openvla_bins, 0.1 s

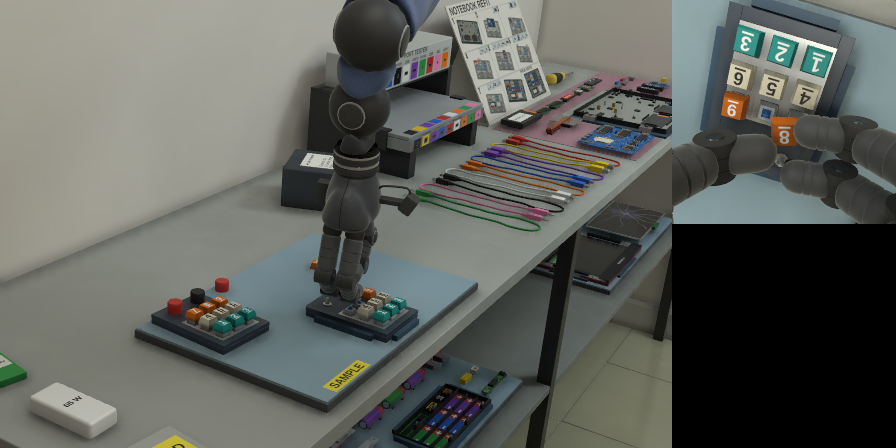R 17 87 1385, -5 89 46, -33 42 -84, 6, tips 0 -16 159, 15 15 161, -15 9 158. Base. Camera 654, 7 -93 -37

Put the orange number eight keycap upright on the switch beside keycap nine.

130 129 131 126 139 134 0 128 128 128 128 128 128 128 128 128 128 128 128
